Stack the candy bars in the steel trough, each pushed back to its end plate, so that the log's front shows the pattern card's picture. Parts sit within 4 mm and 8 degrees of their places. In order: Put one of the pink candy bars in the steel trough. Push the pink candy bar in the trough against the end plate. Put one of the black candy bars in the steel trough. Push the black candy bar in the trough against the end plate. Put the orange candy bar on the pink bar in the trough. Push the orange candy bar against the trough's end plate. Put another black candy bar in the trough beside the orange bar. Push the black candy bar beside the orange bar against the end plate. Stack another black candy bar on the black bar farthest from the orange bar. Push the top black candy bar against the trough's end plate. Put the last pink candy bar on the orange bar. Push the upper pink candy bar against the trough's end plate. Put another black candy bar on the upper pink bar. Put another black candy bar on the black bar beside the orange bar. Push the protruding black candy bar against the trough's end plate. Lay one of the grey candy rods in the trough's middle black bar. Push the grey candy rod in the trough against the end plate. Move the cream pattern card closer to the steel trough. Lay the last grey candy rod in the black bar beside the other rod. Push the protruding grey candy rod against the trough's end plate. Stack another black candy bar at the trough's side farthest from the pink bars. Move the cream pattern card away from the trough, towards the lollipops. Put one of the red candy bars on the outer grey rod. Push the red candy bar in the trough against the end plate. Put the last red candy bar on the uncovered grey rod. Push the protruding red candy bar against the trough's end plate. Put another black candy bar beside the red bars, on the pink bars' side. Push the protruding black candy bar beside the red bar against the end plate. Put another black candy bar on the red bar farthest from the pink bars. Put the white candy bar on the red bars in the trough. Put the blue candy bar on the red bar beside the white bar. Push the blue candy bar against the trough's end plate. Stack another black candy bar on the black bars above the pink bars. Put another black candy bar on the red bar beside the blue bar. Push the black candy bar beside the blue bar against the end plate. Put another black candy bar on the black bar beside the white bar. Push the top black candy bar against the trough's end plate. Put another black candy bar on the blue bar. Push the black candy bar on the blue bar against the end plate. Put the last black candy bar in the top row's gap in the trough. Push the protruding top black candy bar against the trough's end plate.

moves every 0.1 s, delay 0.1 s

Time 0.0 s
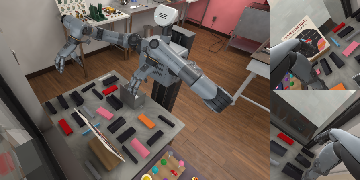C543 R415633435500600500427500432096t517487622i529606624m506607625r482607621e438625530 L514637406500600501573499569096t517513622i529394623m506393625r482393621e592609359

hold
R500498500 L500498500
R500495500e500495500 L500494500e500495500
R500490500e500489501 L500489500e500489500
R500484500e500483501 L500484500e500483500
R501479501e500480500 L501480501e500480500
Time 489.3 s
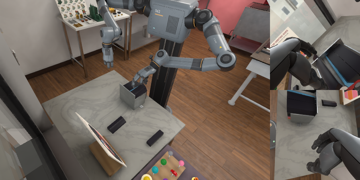C543 R465658487492586550508550414037t517520623i526574624m506573624r487540566e445578568 L518662439483597485582523553082t517504624i528408625m506403624r487460567e629606428

L509468473500515497500t500490500i499511500m500512500e521454494
L510470470500516497500t500490500i499506500m500512500e519450497
L510475470499515497500t500489500i499505500m500506500
L510481472499514497500t500491500i500504500m500505500
L510487474500513497500t500499500i500502500m500501500
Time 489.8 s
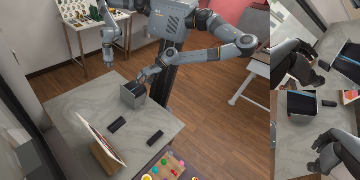C543 R465658487492586550508550414037t517520623i526574624m506573624r487540566e445578568 L523647424485598489594518528054t517489624i527419625m506418624r487460567e639581425

L510491475500511497500t501493499i499507499m500507499r500500498
L509495478499510498500t500498500i500501500m500502500r500500501
L508498481499509498500t500492499i500504500m500504500r500500499
L508500483499508498500t500501500i500497501m500499501r500500501
L508502485499508499500t500501500i500498500
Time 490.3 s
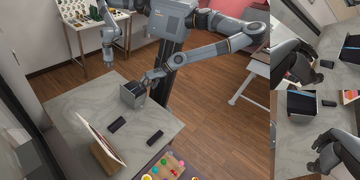C543 R465658487492586550508550414037t517520623i526574624m506573624r487540566e445578568 L528644412487599490599514507042t517482623i526424625m506423624r487460566e642567426

L507503486499507499500
L506504487499506499500
L506505490499505498500
L505504490499505498500
L505504491500505499500e489488498
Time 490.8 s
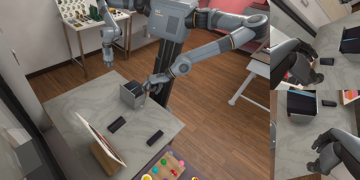C543 R465658487492586550508550414037t517520623i526574624m506573624r487540566e445578568 L532646405488599490599512495045t517484624i526422624m506422625r487460567e639559426

L505504492500504499500e492489499
L504505493499503499500e493496498
L504505492499504499500e496501498
L505506492499504499500
L506507492499504499500
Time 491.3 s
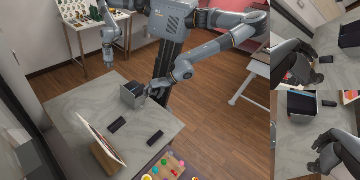C543 R465658487492586550508550414037t517520623i526574624m506573624r487540566e445578568 L534649400488599490599511487045t517484624i526422624m506422625r487460567e635556425

L506508491499505499500
L507510489499506499500
L508513488499507499500
L508515487499508499500
L509517486499508499500
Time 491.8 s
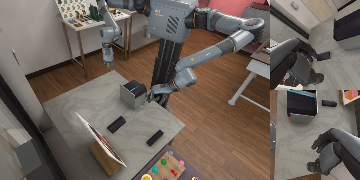C543 R465658487492586550508550414037t517520623i526574624m506573624r487540566e445578568 L538655394488599490597509476045t517484624i526422624m506422625r487460567e636563424

L511520485498509499500
L511524485498510499500
L512527484498510499500
L513531484497511499500e489522496
L513534484497512499500e486523496
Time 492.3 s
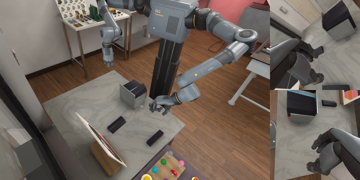C543 R465658487492586550508550414037t517520623i526574624m506573624r487540566e445578568 L544668386488599489591506458045t517484624i526422624m506422625r487460567e634575422

L512536486497513499500
L512537487497514498500
L511537489497514498500
L509535492497513499500
L507529496497512500500
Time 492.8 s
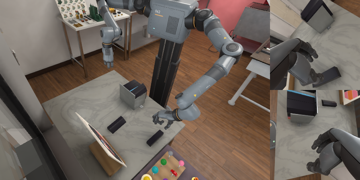C543 R465658487492586550508550414037t517520623i526574624m506573624r487540566e445578568 L550688379487598487577502436045t517484624i526422624m506422625r487460567e624590421

L504521499497510500500e484513502
L502511500498505499500
hold
hold
hold
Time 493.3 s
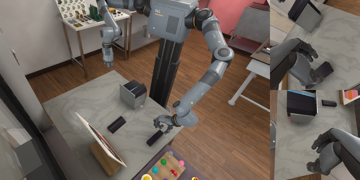C543 R465658487492586550508550414037t517520623i526574624m506573624r487540566e445578568 L552696378485598486569500428045t517484624i526422624m506422625r487460567e617597421

L500509500
L500518500499501501500
L499521501
L499519500500500500500t500497500i500502500m500503500
L500516500t500495500i500505500m500506500
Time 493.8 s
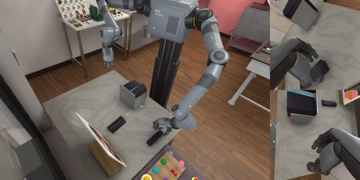C543 R465658487492586550508550414037t517520623i526574624m506573624r487540566e445578568 L552703378484598486569500427045t517484624i526422624m506422625r487460567e614602423

L500511499t500495500
L500506500t500495500i500505500m500506500
Lt500496500i500504500m500506500
Lt500496500i500504500m500506500
Lt500501500i500504500m500501500
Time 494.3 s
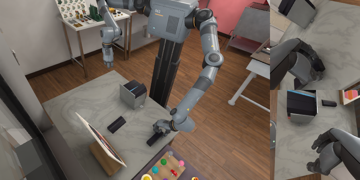C543 R465658487492586550508550414037t517520623i526574624m506573624r487540566e445578568 L552707378485598486569500427032t517478624i526429624m506431625r487460567e609606424

Li500504500m500500499
Li500505500
Lt501487498i500503499m500507498r500500499
Lt502475494i499507498m500512496r500500497
Lt503467489i499512496m500515494
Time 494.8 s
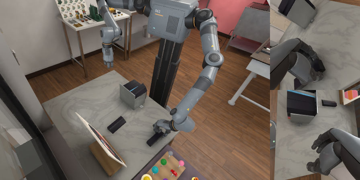C543 R465658487492586550508550414037t517520623i526574624m506573624r487540566e445578568 L552707378485598486569500427029t517478624i525432625m506432624r487460566e609606424

Lt503470490i499513496m500515494r500500497
Lt503470490i499514496m500516494r500500497
Lr500500497
L500498500r500500497
L500492500
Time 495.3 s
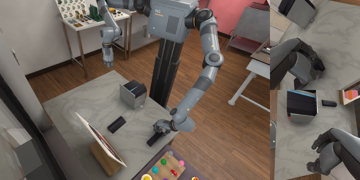C543 R465658487492586550508550414037t517520623i526574624m506573624r487540566e445578568 L552707378485598486569500427027t517476624i525432624m506432624r487460561e609606424

L499484501r500499497
L496476502e515480493
L491471505e515476493
L488470512r500499498e517476494
L486471520e517476495
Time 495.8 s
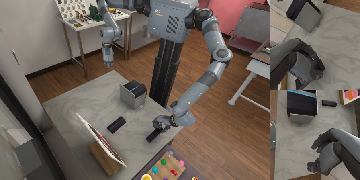C543 R465658487492586550508550414037t517520623i526574624m506573624r487540566e445578568 L549696380485598485569500427027t517476624i525432624m506432625r487459558e616598421

L486473525
L486476530
L487477535500500501500
L486477538
L486478542e510476500
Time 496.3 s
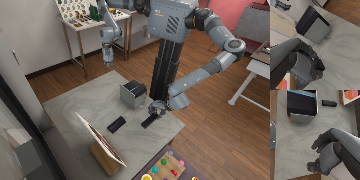C543 R465658487492586550508550414037t517520623i526574624m506573624r487540566e445578568 L542682396485598485569500428027t517476624i525432624m506432625r487458557e625586420

L486479545e507477500
L487480546e505479500
L488482547e501481500
L490484544e499481500
L491486541e494483499
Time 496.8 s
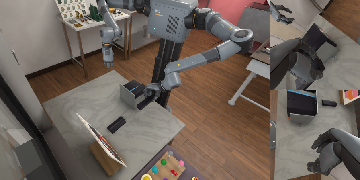C543 R465658487492586550508550414037t517520623i526574624m506573624r487540566e445578568 L534671421485598485569500427027t517476624i525432624m506432625r487458556e628574420

L492488536
L493490533
L494492530
L494493529
L495493528
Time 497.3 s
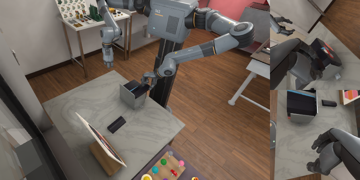C543 R465658487492586550508550414037t517520623i526574624m506573624r487540566e445578568 L530666439485598485569500427027t517476624i525432624m506432625r487458556e625566420

L495494528
L495496529
L494497530
L494500530
L493505528
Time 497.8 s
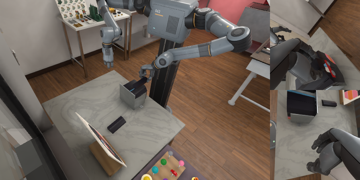C543 R465658487492586550508550414037t517520623i526574624m506573624r487540566e445578568 L527663455485598485569500427027t517476623i525432624m506432625r487458556e624571419

L493513519
L494518510
L496512504
L499504500500501500500
Lt502471490m500517493r500499500
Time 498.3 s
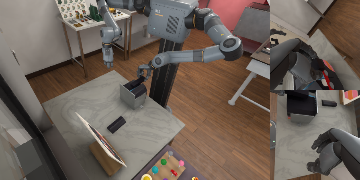C543 R465658487492586550508550414037t517520623i526574624m506573624r487540566e445578568 L524670463485598485569500427027t517476623i525432624m506432625r487458556e620583419

hold
L500500500500500501500
L501503499499500502500
L503506498497501504500
L504508497
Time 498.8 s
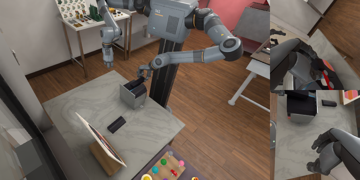C543 R465658487492586550508550414037t517520623i526574624m506573624r487540566e445578568 L525671462483597485568500427027t516476623i525432624m506432625r486457556e621583419

L504507497499500502500
L503505498
L502503499
hold
L500500500
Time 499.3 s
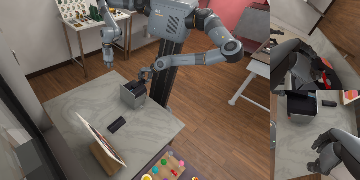C543 R465658487492586550508550414037t517520623i526574624m506573624r487540566e445578568 L526674461480597483568501427027t516476623i525432624m506432625r486457556e624587420

hold
hold
L500500500t501485497i499507499m500509497
Lt501500500i500501500m500501500
Lt500501500i500499500m500499500
Lt500501500i500498500m500498500
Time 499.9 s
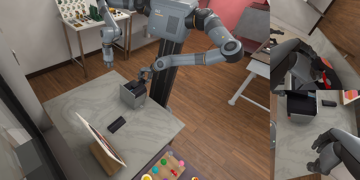C543 R465658487492586550508550414037t517520623i526574624m506573624r487540566e445578568 L526674461480597483568501427030t517478624i525431625m506431625r486457556e624587420

Lt500501500i500497500m500498500
Lt500502500i500497500m500497500
Lt500504500i500495500m500495500r500501504
Lt500503500i500497500r500502506
Lt500501500r500503507
Lr500501506
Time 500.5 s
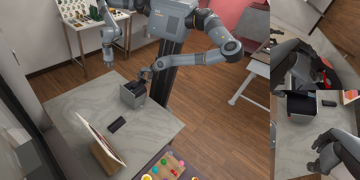C543 R465658487492586550508550414037t517520623i526574624m506573624r487540566e445578568 L526674461480597483568501427039t516481624i526426625m506426625r487458560e624587420

hold
Lr500500503
hold
hold
L504500504
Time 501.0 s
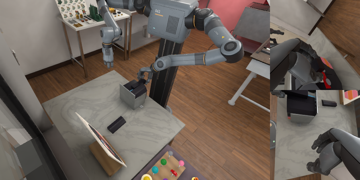C543 R465658487492586550508550414037t517520623i526574624m506573624r487540566e445578568 L526674461480597483568501427039t517481624i526426625m506425625r487460567e624587420

L512500511
L517500515
L518500515
L515501511
L511501504500500499500
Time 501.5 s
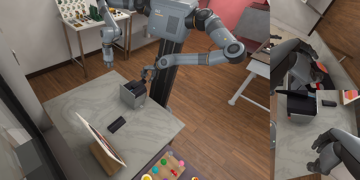C543 R465658487492586550508550414037t517520623i526574624m506573624r487540566e445578568 L533674467480596483568501427039t517481624i526426625m506425625r487460567e630590422

L509502497
L510503491
L508502490
L504501492
L498501492
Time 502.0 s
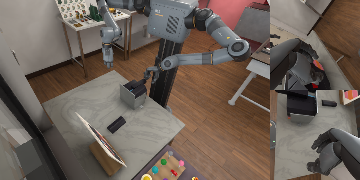C543 R465658487492586550508550414037t517520623i526574624m506573624r487540566e445578568 L538675464481597483568501427039t517481624i526426625m506425625r487460567e635587424

L491501489
L485500486
L483499485
L484499486m500501500
L488500489
